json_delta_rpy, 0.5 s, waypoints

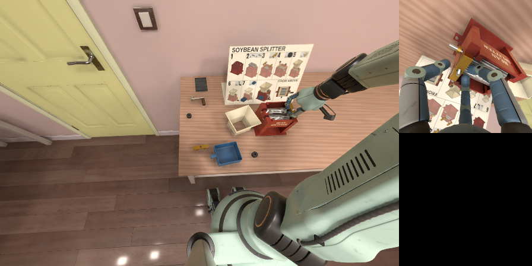R 382 -224 134, 26 2 -97, 0 100 2, 30, tips 0 -41 146, 12 7 147, -12 7 147. Base. Camera 36 207 620, 46 -2 -89, -5 -100 0

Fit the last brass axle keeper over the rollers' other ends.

{"arm": {"position": {"x": -10.6, "y": 23.4, "z": 37.5}, "rotation": {"roll": -1.0, "pitch": -0.6, "yaw": -5.8}, "thumb": {"thumb_x": 0.0, "thumb_y": -0.1, "thumb_z": 0.0}, "index": {"index_x": -0.5, "index_y": -0.5, "index_z": 0.0}, "middle": {"middle_x": -0.1, "middle_y": 0.2, "middle_z": 0.0}}, "base": {"forward": -0.1, "left": 0.2, "turn_left": 0.0}}
